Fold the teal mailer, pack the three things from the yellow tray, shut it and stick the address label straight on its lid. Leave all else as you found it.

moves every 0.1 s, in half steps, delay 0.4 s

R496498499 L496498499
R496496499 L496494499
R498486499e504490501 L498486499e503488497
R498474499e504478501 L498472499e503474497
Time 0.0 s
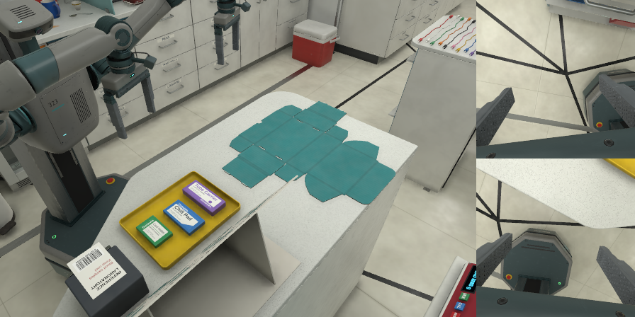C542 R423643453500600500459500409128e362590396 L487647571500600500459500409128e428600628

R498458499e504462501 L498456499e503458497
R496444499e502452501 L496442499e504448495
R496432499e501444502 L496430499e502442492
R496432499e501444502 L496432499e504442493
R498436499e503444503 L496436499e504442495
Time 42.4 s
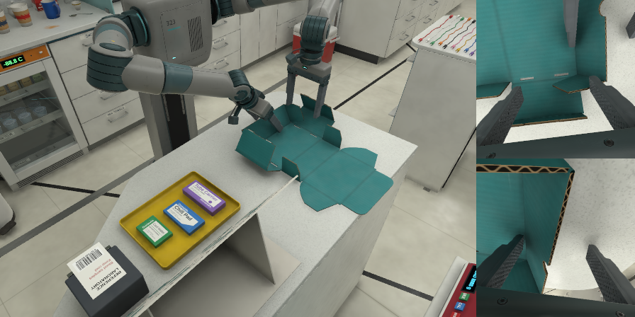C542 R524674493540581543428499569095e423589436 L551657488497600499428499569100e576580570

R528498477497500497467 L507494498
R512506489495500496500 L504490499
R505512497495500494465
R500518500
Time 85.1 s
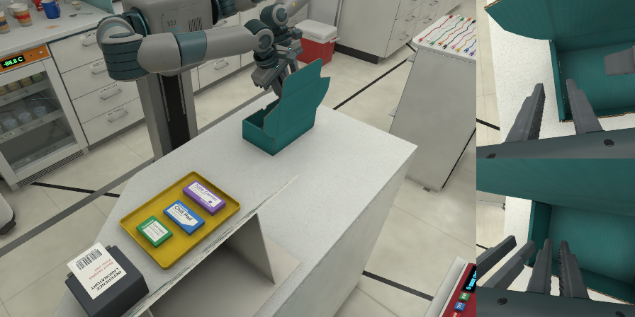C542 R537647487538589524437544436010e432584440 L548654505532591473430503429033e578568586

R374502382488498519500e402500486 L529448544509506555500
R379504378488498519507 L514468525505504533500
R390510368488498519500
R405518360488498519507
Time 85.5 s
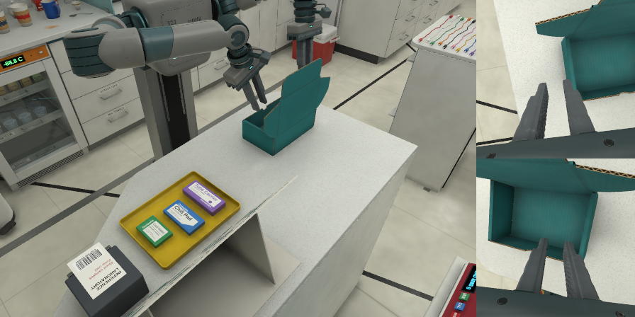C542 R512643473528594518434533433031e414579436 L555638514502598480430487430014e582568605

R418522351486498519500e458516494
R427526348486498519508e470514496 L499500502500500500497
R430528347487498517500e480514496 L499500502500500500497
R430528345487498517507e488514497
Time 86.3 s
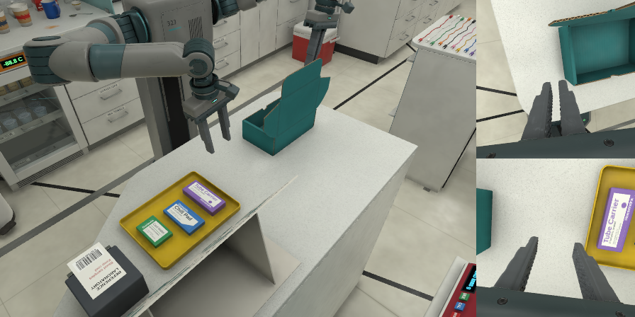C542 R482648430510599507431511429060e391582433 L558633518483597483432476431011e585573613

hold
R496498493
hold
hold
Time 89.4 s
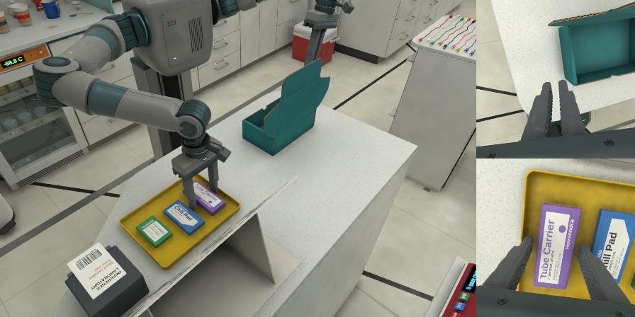C542 R473674406500600500431500428068e392594431 L558633518483597483432476431011e585573613

R499476502
R499456502
R499432504
R499432504
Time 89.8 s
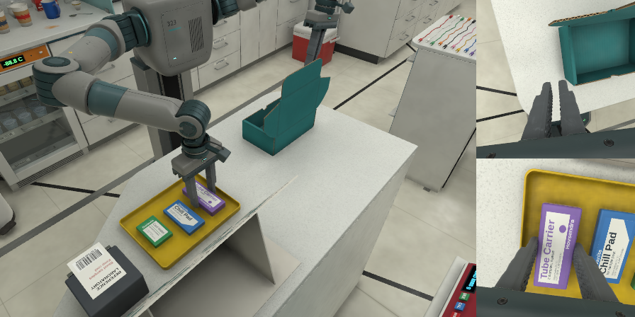C542 R473674406500600500431500428051e391594431 L558633518483597483432476431011e585573613

R499450502
R499474502
hold
hold
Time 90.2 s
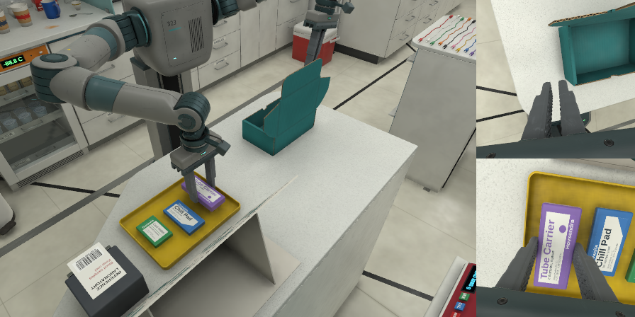C542 R473668406500600500431500428051e391592431 L558633518483597483432476431011e585573613

hold
hold
R511458534498522499500
R526424570498546499500
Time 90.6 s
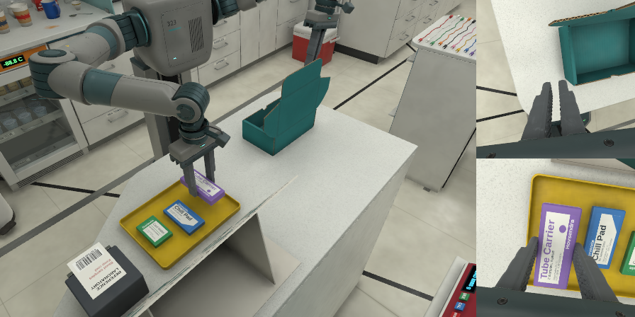C542 R473663406500600500431500428051e391590431 L558633518483597483432476431011e585573613

R543414610498566499500e530442513
R552430638500574500500e544442515
R560450655502576501500e556444516
R564464660502576501500e568450517
R566470663502578501500e579450521
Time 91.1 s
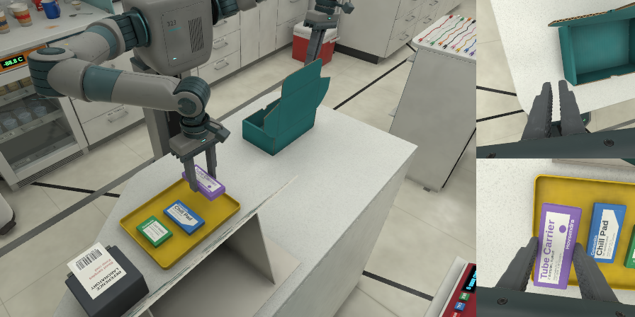C542 R474659410501600500424500434051e391587432 L558633518483597483432476431011e585573613

R570474662502578501500e590452526
R585480653502578499500e609454533
R601490641502578499500e628460541
R616500631502578499500e642468549
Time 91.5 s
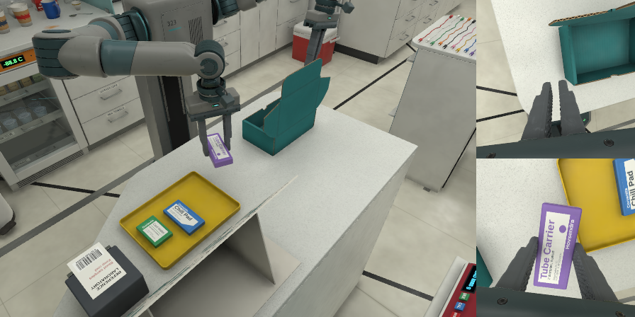C542 R484649432500600499405500470051e398578434 L558633518483597483432476431011e585573613

R624506625502578499500e649474560
R629508623501578498500
R626510620501576498500
R612532603499566498500
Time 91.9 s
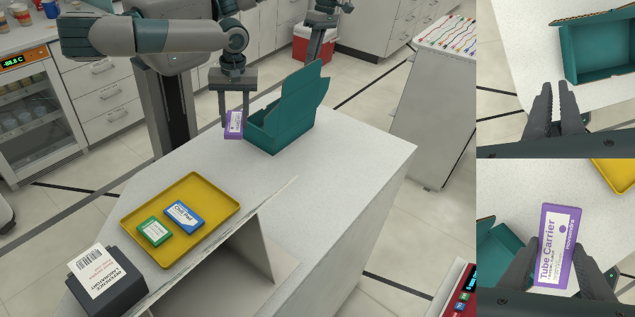C542 R497646455500600499401500511051e414570439 L558633518483597483432476431011e585573613

R591560580499552498500
R561604547501534498500e583552530
R534632520e558570508
R513624504
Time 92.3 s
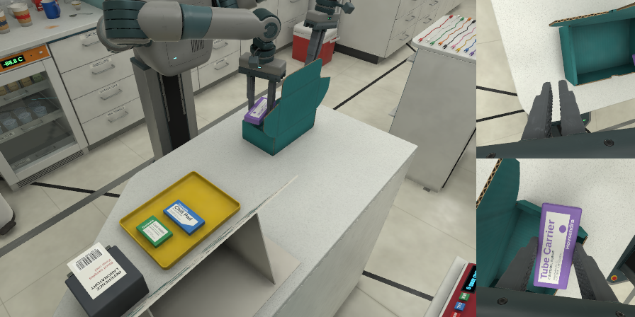C542 R517647474499600500414499551051e438566449 L558633518483597483432476431011e585573613

R502594499
R498558499
R498534501
hold
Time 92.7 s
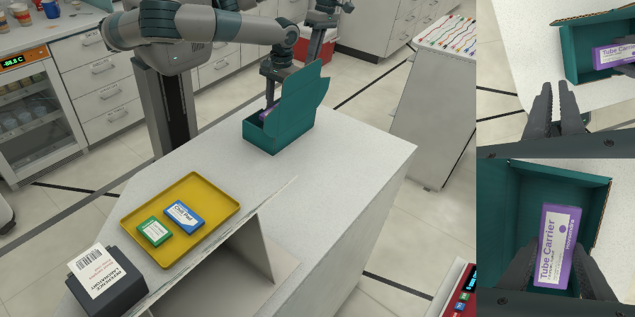C542 R529660484499600500428499570051e453571456 L558633518483597483432476431011e585573613

R496508499
hold
hold
hold
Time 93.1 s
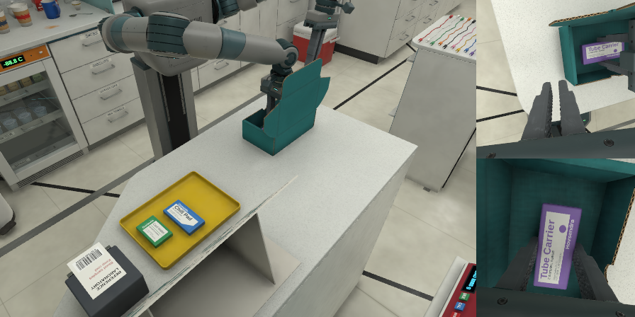C542 R530673484499600500429500570051e455578455 L558633518483597483432476431011e585573613

hold
R498498501
hold
hold
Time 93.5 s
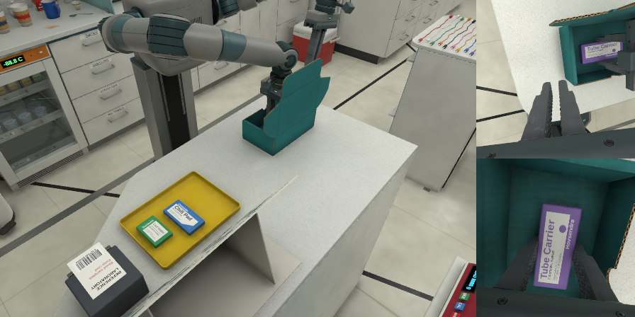C542 R530674484499600500429500570051e456579454 L558633518483597483432476431011e585573613

R496498499
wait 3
R496490501500500500510
R496448501500500500508
R494402500
R485372494
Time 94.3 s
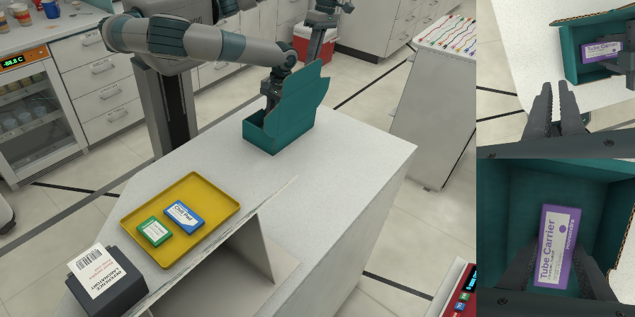C542 R530674484499600500429500570051e455579454 L558633518483597483432476431011e585573613

R473368484e456432500
R442400456e431446480
R412434429500500500505
R389462408
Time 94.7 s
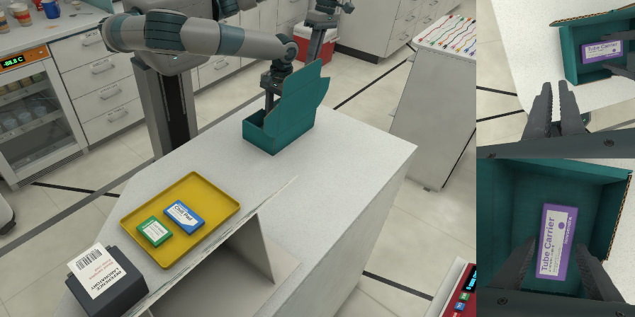C542 R530666484500600500429500570061e454576455 L558633518483597483432476431011e585573613

R377476398500500500504
R374480397e366498445
R374482397500502500500
R382484395499512502500
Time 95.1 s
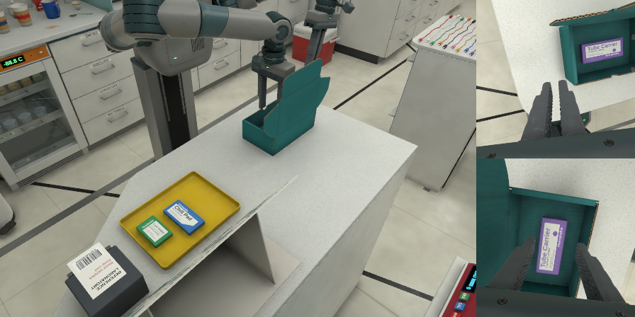C542 R521651477500600500429500570064e444566452 L558633518483597483432476431011e585573613

R392490390499526502500
R407498384499548502500e403514476
R420506381499566502503e418514483
R429510378499580502500e433512487
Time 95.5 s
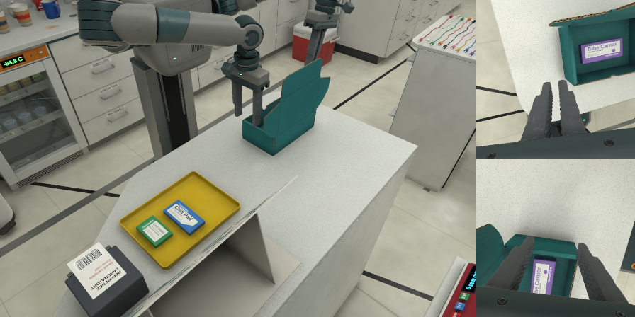C542 R502648461501600500429501571065e422565443 L558633518483597483432476431011e585573613

R435510377500584500500e443514490
R435510377500588500500
R435510377498588499500
R436510375498588501500
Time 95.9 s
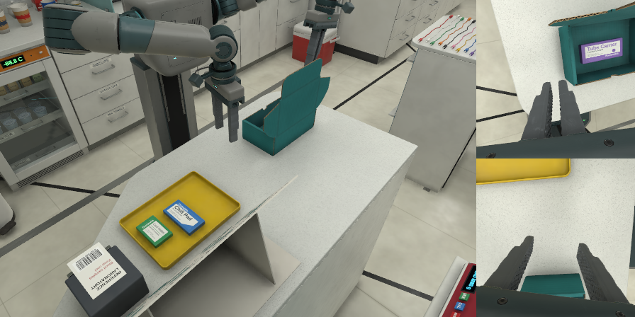C542 R487648443500600500450500586068e404567439 L558633518483597483432476431011e585573613

R436510375498588501500
R436512375499588502500
R437512378498588499503
R435512377498588501500
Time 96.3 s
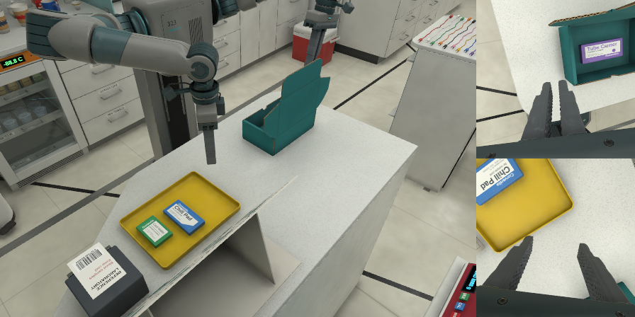C542 R477650423500600501495499600068e395569437 L558633518483597483432476431011e585573613

R438510382498584501500
R456506414498560501500
R475502451498534499500
hold
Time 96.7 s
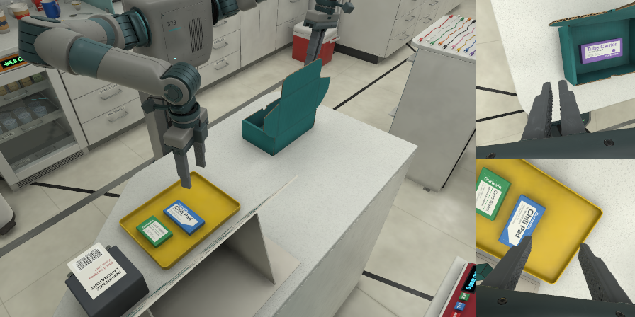C542 R467652404500600501542499591071e390572436 L558633518483597483432476431011e585573613

R497498497
hold
hold
hold
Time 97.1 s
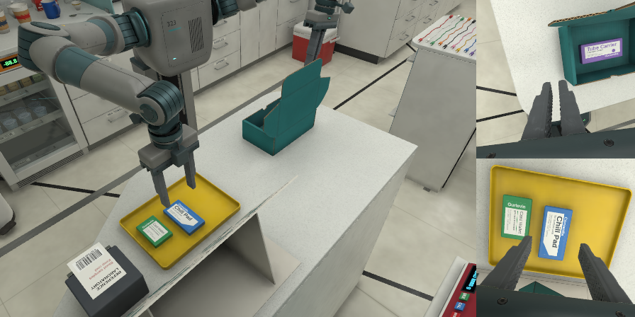C542 R460653390500600501568499573071e389575435 L558633518483597483432476431011e585573613

hold
R501496502
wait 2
R506540502
R508582502e515552484
R508608502e516568480
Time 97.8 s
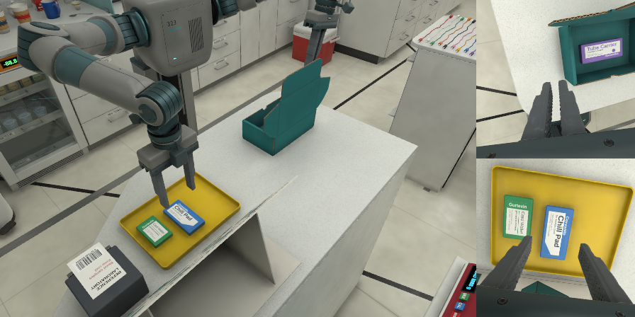C542 R460653390500600500569500573071e388576435 L558633518483597483432476431011e585573613

R504604501e511566482
R499580502
R499556504
R499530504
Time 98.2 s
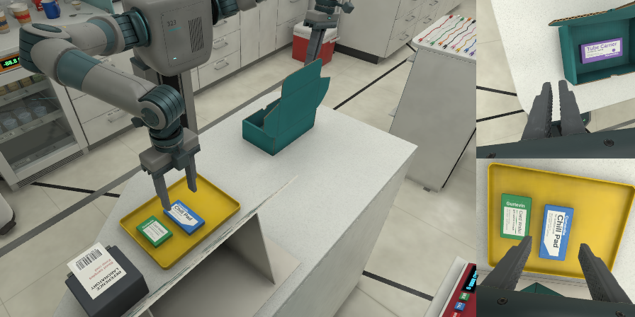C542 R461658390500600500569500573071e389578434 L558633518483597483432476431011e585573613

hold
hold
hold
R498498501500500500480
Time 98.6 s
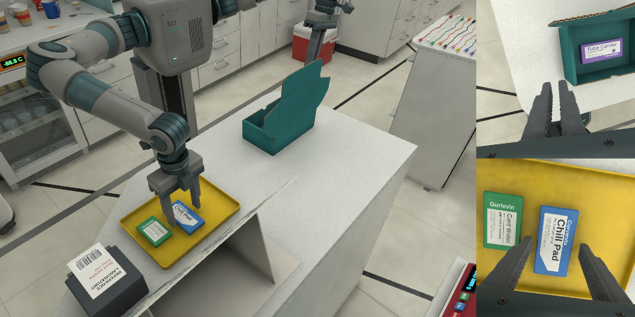C542 R462672390500600501569500573071e390586432 L558633518483597483432476431011e585573613

hold
hold
hold
R499496502500500500490
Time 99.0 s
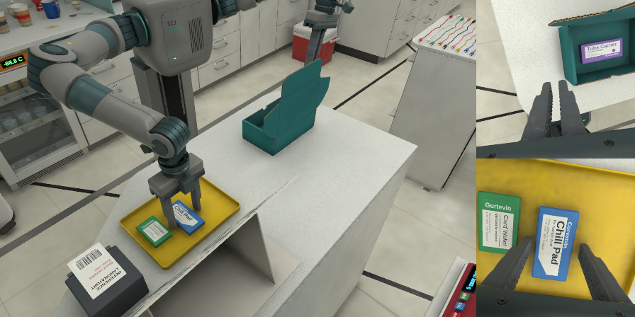C542 R462674390500600500569500573071e390587432 L558633518483597483432476431011e585573613

R499484502
R499468502
R499442502
R499428502
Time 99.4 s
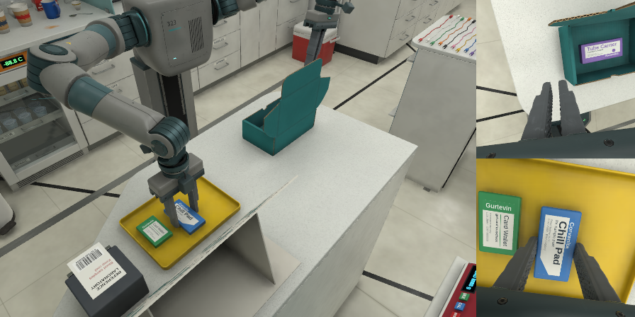C542 R462674390500600500569500573054e390587432 L558633518483597483432476431011e585573613

R499438504
hold
hold
R499494502
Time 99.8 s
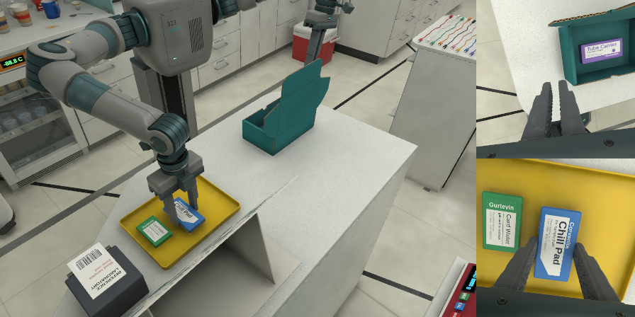C542 R462671390500600500569500573054e389586432 L558633518483597483432476431011e585573613

hold
hold
R514466531500474500500
R528438562500446500500
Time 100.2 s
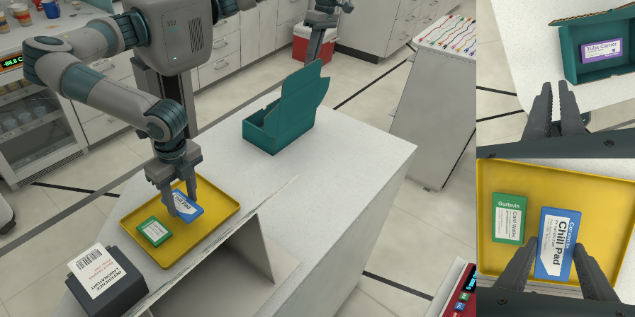C542 R462663390500600500569500573054e389583433 L558633518483597483432476431011e585573613

R544426594498424499500e509458511
R550434614500416500500
R555452626500412500500
R558468631502412501500
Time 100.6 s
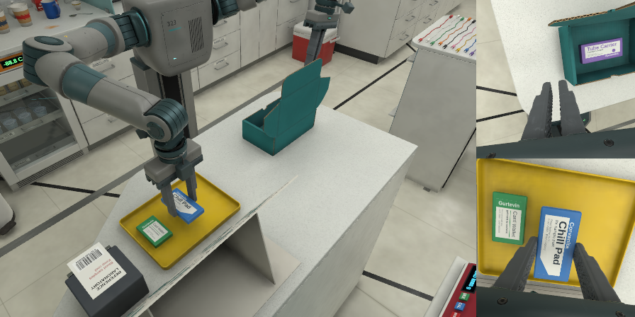C542 R462663391500600501567500574054e389583433 L558633518483597483432476431011e585573613

R561476634502412501500
R563480637502412501500e550482506
R562480639502412501500e556480508
R562480639500410500500e564480510
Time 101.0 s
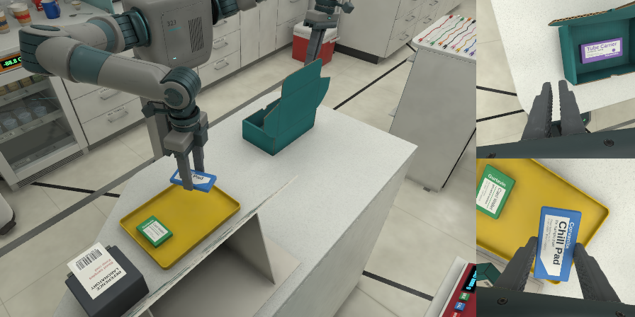C542 R470652406500600499530501595054e389576435 L558633518483597483432476431011e585573613

R561480636500410500500e569484512
R563482635502414501500e577486514
R574486634502428501500e594486519
R589492632502446501500e612488524
